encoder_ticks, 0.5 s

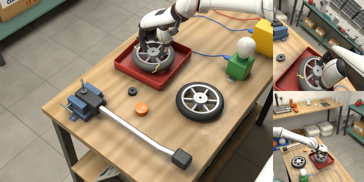R joints 20 20 97 20 38 -57, 696 -151 62, -1 0 -100, 99 11 -1, 22, tips 22 38 176, 22 98 178, 9 64 89, -15 61 79, -31 59 72. Torso joints 421. Camera 171 565 878, 42 -49 -76, -77 -64 -1
2277,2276,3157,2272,2476,1404,22,22,38,176,22,98,178,9,64,89,-15,61,79,-31,59,72,421

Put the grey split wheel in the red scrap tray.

2277,2291,3174,2311,2441,1379,7,25,69,167,26,67,168,9,63,89,-15,61,79,-31,59,72,421
